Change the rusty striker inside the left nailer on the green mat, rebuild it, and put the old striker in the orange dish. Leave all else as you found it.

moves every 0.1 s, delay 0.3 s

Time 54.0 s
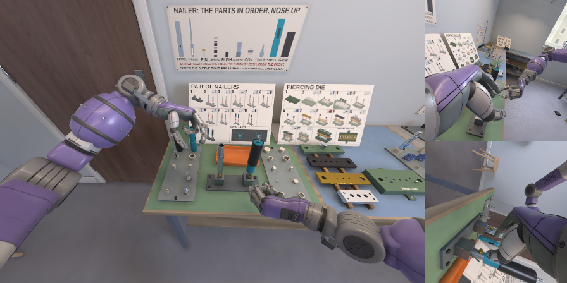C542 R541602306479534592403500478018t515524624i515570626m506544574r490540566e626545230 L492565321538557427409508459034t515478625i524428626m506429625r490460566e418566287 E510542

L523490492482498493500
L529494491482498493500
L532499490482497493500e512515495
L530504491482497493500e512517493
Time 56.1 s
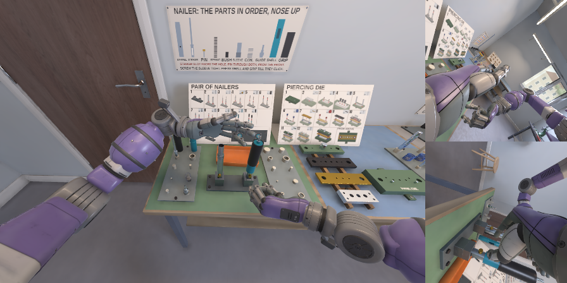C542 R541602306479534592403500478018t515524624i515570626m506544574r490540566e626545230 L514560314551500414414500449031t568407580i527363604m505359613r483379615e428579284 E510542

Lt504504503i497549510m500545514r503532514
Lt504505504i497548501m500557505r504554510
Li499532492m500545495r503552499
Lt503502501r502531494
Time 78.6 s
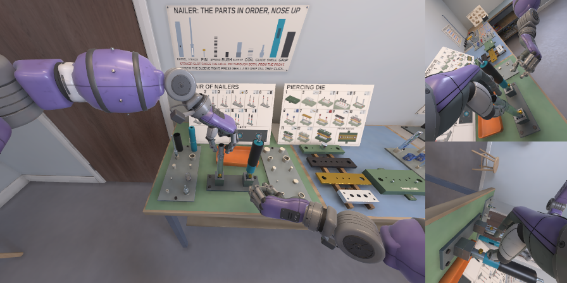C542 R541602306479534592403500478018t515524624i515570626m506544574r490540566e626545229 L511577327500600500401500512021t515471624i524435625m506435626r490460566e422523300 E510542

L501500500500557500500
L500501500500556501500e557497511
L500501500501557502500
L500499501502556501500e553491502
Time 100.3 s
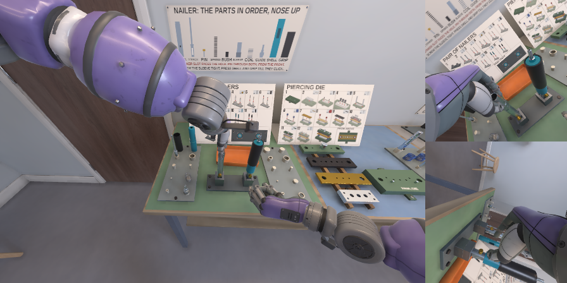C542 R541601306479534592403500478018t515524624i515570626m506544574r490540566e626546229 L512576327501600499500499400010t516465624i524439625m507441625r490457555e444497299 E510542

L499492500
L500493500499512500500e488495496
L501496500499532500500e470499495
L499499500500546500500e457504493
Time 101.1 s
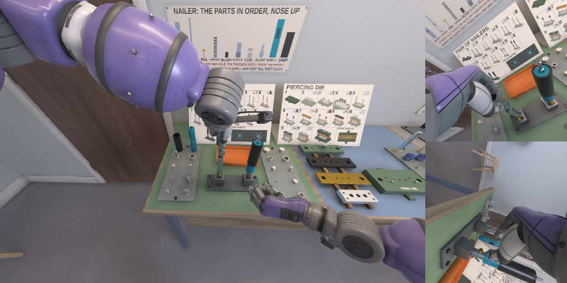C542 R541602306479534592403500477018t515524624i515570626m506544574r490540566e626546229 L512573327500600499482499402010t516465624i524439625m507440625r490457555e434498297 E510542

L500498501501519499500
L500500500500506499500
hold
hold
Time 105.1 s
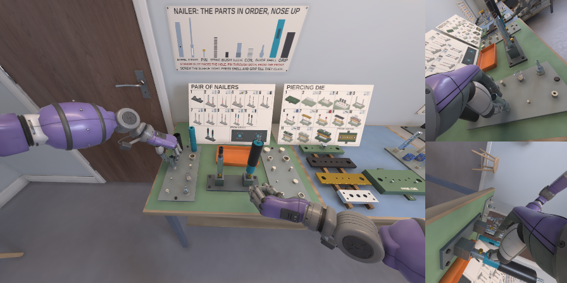C542 R541602306479534592403500477018t515524624i515570626m506544574r490540566e626546229 L462612344501600500403501477011t514466624i524439625m506441625r490457555e401536285 E510542

hold
hold
Lt500495499i500503499m500502499
L500499500t500498500i500501500m500501500
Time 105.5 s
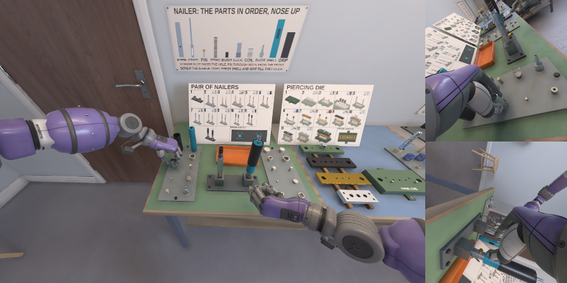C542 R541602306479534592403500478018t515524624i515570626m506544574r490540566e625546229 L462615344501600500403501477011t514466624i524439625m506441625r490457555e402538285 E510542

L500498500t500501500i500499500m500499500
L500497500t500501500i500498500m500499500
L500492500t500502500i500498500m500498500
L500486500t500502500i500497500m500497500
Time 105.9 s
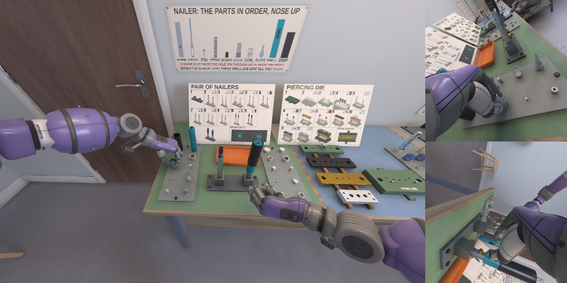C542 R541602306479534592403500478018t515524624i515570626m506544574r490540566e625546229 L462615344501600500403501477012t514467624i524439625m505440625r490457555e402538285 E510542

L500473500t500505500i500495500m500494500r500501502e496486498
L502462499t501505500i500496500r500501505e494481495
L509454497r500501505e496481497
L519454494m501498500r500501505e499482499
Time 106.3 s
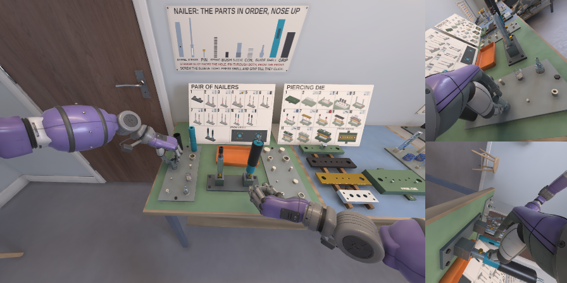C542 R541602306479534592403500477018t515524624i515570626m506544574r490540566e626546229 L462611344501600500403501477017t514469624i524436625m506437625r490457555e400535284 E510542

L530462489m501499500r500501505e503484503
L539466486500500499500r500501505e507483506
L543471484500500498500r500501504e509483508
L544472484e513482511
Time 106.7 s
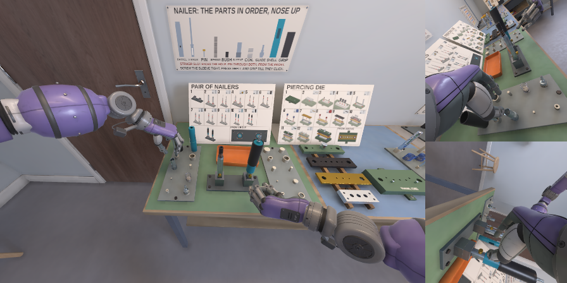C542 R541601306479534592403500477018t515524624i515570626m506544574r490540566e626546229 L468592343501600500403501477025t515473624i524433625m506433625r490458561e400527284 E510542

L544475484e517484513
L545472485500501499500e519481513
L544474485
L544474484501500498500
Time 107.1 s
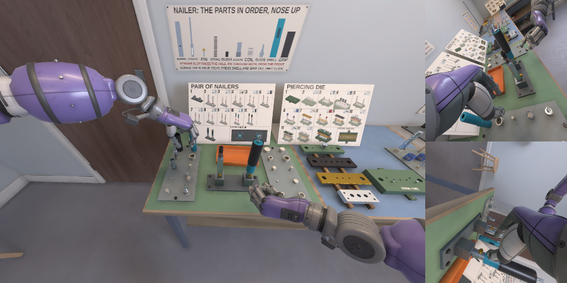C542 R541601306479534592403500478018t515524624i515570626m506544574r490540566e626545229 L485580336503600500403503477026t515473624i524433625m506432625r490460566e405519288 E510542

L538482485
L531493488
L522510492e514496508
L513523496e510503507
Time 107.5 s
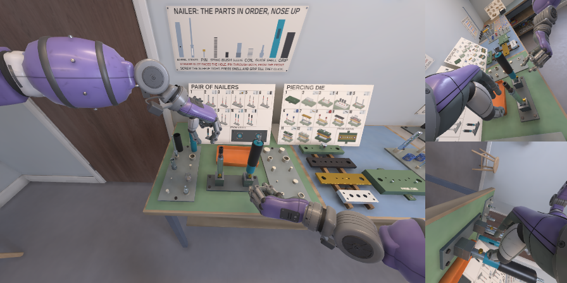C542 R541602306479534592403500478018t515524624i515570626m506544574r490540566e625546229 L503570330504600501403504477026t515473624i524433625m506432625r490460566e413513293 E510542

L505524499e506506505
L501518499
L499509500
hold
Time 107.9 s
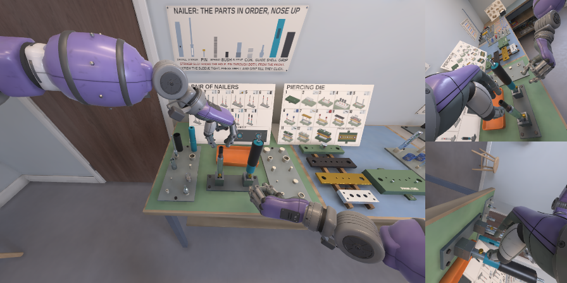C542 R541602306479534592403500478018t515524624i515570626m506544574r490540566e625546229 L512575327504600501403504477026t515473624i524433625m506432625r490460566e418513296 E510542

L500500500
hold
Lt500498500i500503500m500503500
Lt500495500i500505500m500505500
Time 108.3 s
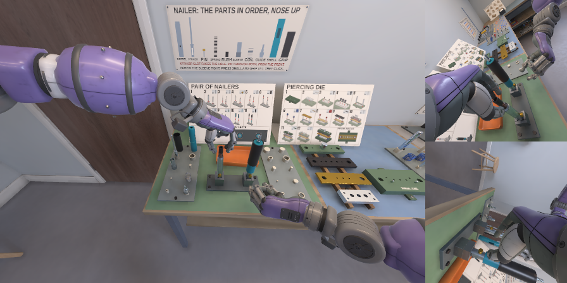C542 R541601306479534592403500478018t515524624i515570626m506544574r490540566e626546229 L512578326505600501403505477026t515473624i524433625m506432625r490460566e418514296 E510542

Li500505500m500505500
Lt500496500i500505500m500505500
Lt500496500i500505500m500505500
Lt500496500i500506500m500505500
Lt500496500i500506500m500506500
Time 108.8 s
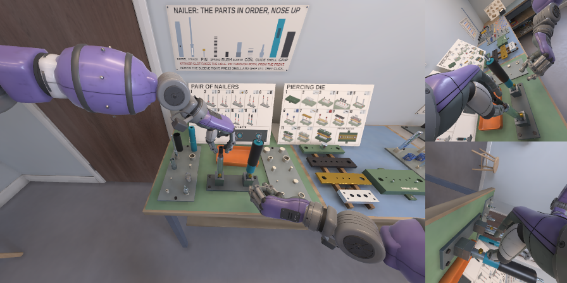C542 R541601306479534592403500478018t515524624i515570626m506544574r490540566e626546229 L512578326505600501403505477017t515469624i524437625m506437625r490460566e418513296 E510542

Lt500496500i500506500m500506500
Lt500501500i499506500m500501500
Lt500495499i499502499m500502499
Lt501490497i499502498m499503497r500500498
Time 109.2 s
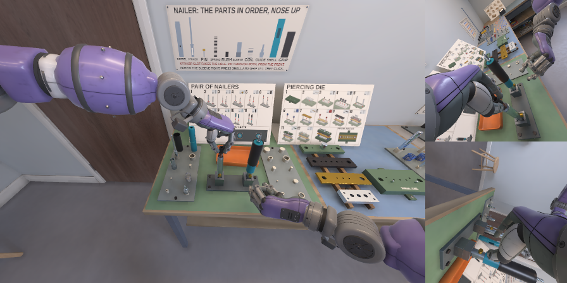C542 R541601306479534592403500477018t515524624i515570626m506544574r490540566e626546229 L512578326505600501403505477007t515466625i524444626m507443626r490460566e418513296 E510542

Lt501487496i499502498m499504497r500500497
Lt501491497m500504498
L500498500r500500497
L500496500m500505498r500500497
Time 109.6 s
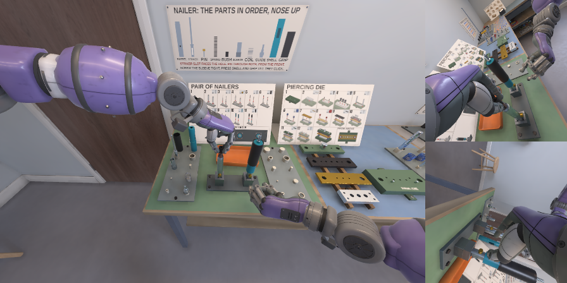C542 R541601306479534592403500477018t515524624i515570626m506544574r490540566e626546229 L512578326505600501403505477005t515465624i524445625m506443625r490460565e418513296 E510542

L500490501
L499486500r500500497
L494481500i499504499
L488482501t500492498r500499497
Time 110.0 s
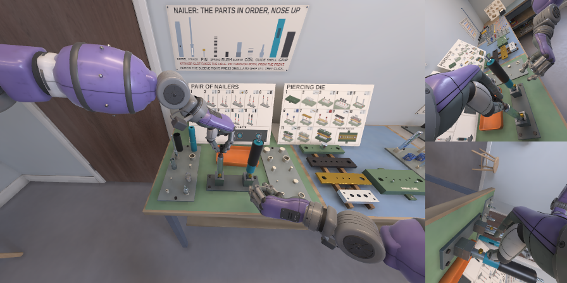C542 R541601306479534592403500477018t515524624i515570626m506544574r490540566e626546229 L512576326505600501403505477005t515464624i524444625m506443625r490460561e418513296 E510542

L478496502r500499497
L469514502t500491497e477510487
L460527502i499504498r500499498e471517483
L456532503e472521482
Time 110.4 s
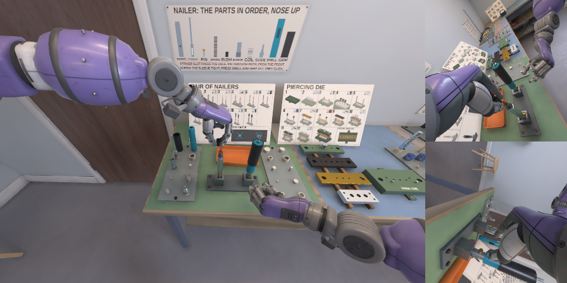C542 R541601306479534592403500477018t515524624i515570626m506544574r490540566e625546229 L507570327505600501403505477005t515464624i524445626m506443625r490459558e414512293 E510542

L455535503i499505498m500506498r500498499e473522481
L456535503e475521479
L456534503e479520480
L456534503t500490497e481518480
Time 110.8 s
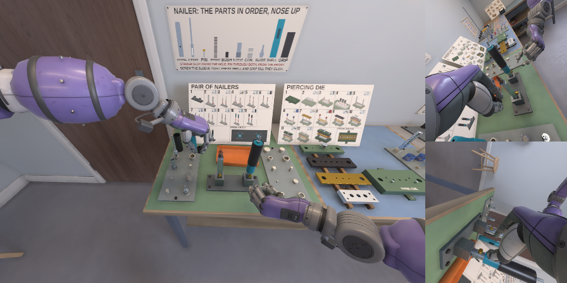C542 R541602306479534592403500477018t515524624i515570626m506544574r490540566e626546229 L489583328505600501403505477005t515464624i524445625m506443625r490458556e402521285 E510542

L456538503m499506497e485517483
L461541502e488517485
L473541502e495516493
L484543501e502514502
